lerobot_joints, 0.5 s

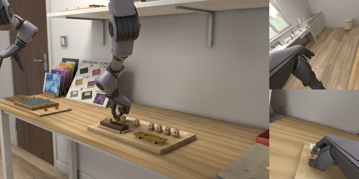R joints -11 7 71 142 41 -71, 340 -318 49, 30 10 -95, 27 -96 -2, 6, tips 15 32 124, 22 63 125, 5 44 74, -11 40 66, -27 38 59. L joints 28 -11 64 134 87 -82, 578 177 257, 16 -2 -99, -1 -100 2, 96, tips 15 12 123, 26 -105 124, 5 -106 125, -16 -106 122, -40 -102 103. Torso joints 766. Camera -960 -29 406, 95 -27 -17, -27 -96 0
{"right_j1.pos": -10.8, "right_j2.pos": 7.5, "right_j3.pos": 71.1, "right_j4.pos": 142.2, "right_j5.pos": 41.5, "right_j6.pos": -71.4, "right_grip.pos": 7, "right_thumb_x.pos": 15.1, "right_thumb_y.pos": 31.8, "right_thumb_z.pos": 124.5, "right_index_x.pos": 21.8, "right_index_y.pos": 62.6, "right_index_z.pos": 125.3, "right_middle_x.pos": 5.0, "right_middle_y.pos": 43.7, "right_middle_z.pos": 73.9, "right_ring_x.pos": -11.3, "right_ring_y.pos": 40.3, "right_ring_z.pos": 65.7, "right_little_x.pos": -27.1, "right_little_y.pos": 37.8, "right_little_z.pos": 59.3, "left_j1.pos": 28.1, "left_j2.pos": -10.9, "left_j3.pos": 63.5, "left_j4.pos": 133.9, "left_j5.pos": 87.0, "left_j6.pos": -82.1, "left_grip.pos": 100, "left_thumb_x.pos": 15.0, "left_thumb_y.pos": 12.0, "left_thumb_z.pos": 123.1, "left_index_x.pos": 25.9, "left_index_y.pos": -105.4, "left_index_z.pos": 124.4, "left_middle_x.pos": 5.0, "left_middle_y.pos": -106.2, "left_middle_z.pos": 125.3, "left_ring_x.pos": -16.1, "left_ring_y.pos": -106.4, "left_ring_z.pos": 121.7, "left_little_x.pos": -39.7, "left_little_y.pos": -102.0, "left_little_z.pos": 103.2, "t1.pos": 766.5}

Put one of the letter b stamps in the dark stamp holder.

{"right_j1.pos": -12.2, "right_j2.pos": 7.9, "right_j3.pos": 74.5, "right_j4.pos": 144.0, "right_j5.pos": 43.2, "right_j6.pos": -73.2, "right_grip.pos": 0, "right_thumb_x.pos": 16.0, "right_thumb_y.pos": 37.5, "right_thumb_z.pos": 122.8, "right_index_x.pos": 21.7, "right_index_y.pos": 57.3, "right_index_z.pos": 123.7, "right_middle_x.pos": 5.0, "right_middle_y.pos": 43.7, "right_middle_z.pos": 71.9, "right_ring_x.pos": -11.3, "right_ring_y.pos": 40.3, "right_ring_z.pos": 63.7, "right_little_x.pos": -27.1, "right_little_y.pos": 37.8, "right_little_z.pos": 57.8, "left_j1.pos": 28.1, "left_j2.pos": -10.9, "left_j3.pos": 63.5, "left_j4.pos": 133.9, "left_j5.pos": 87.0, "left_j6.pos": -82.1, "left_grip.pos": 100, "left_thumb_x.pos": 15.0, "left_thumb_y.pos": 11.9, "left_thumb_z.pos": 123.1, "left_index_x.pos": 25.9, "left_index_y.pos": -105.4, "left_index_z.pos": 124.4, "left_middle_x.pos": 5.0, "left_middle_y.pos": -106.2, "left_middle_z.pos": 125.3, "left_ring_x.pos": -16.1, "left_ring_y.pos": -106.4, "left_ring_z.pos": 121.6, "left_little_x.pos": -39.7, "left_little_y.pos": -102.0, "left_little_z.pos": 103.2, "t1.pos": 766.5}
